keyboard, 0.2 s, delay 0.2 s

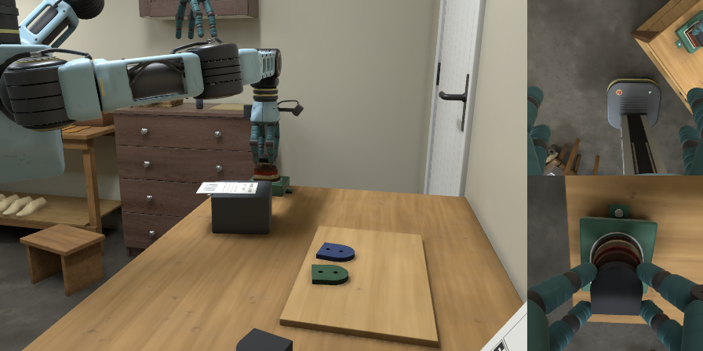R 4 244 1128, 0 100 0, -18 0 -98, 31, tips 19 -22 131, 19 25 131, -19 28 131, -19 -27 131. L -179 -50 1291, 0 100 0, 57 0 -82, 112, tips 19 66 131, 19 -66 131, -19 -66 131, -19 66 131. Base. Camera 335, 0 25 97, 100 0 0

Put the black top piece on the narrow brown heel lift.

R> a1 f4 x15
